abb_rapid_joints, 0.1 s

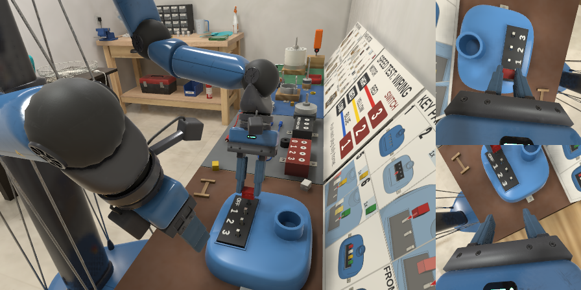R joints 15 3 100 25 -101 99, 473 -227 149, 14 39 -91, 94 -33 0, 61. L joints -19 20 66 23 -79 106, 529 -35 89, 0 -41 -91, -100 1 -1, 25. Torso joints 831. Base. Camera 626 -473 443, -30 82 -49, 95 32 -5
T_ROB_R: MoveAbsJ [15.1,3.3,100.1,24.7,-100.5,99.2], vmax, fine, tool0;
T_ROB_R: g_MoveTo 60.9;
T_ROB_L: MoveAbsJ [-19.5,20.4,66.2,23.1,-78.9,106.1], vmax, fine, tool0;
T_ROB_L: g_MoveTo 25.4;
Set_torso [831.2];
Set_base [0.0,0.0,0.0];

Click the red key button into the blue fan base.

T_ROB_L: MoveAbsJ [-19.5,20.5,65.0,23.2,-77.8,105.6], vmax, fine, tool0;
T_ROB_L: g_MoveTo 13.8;
Set_base [0.1,0.1,0.0];
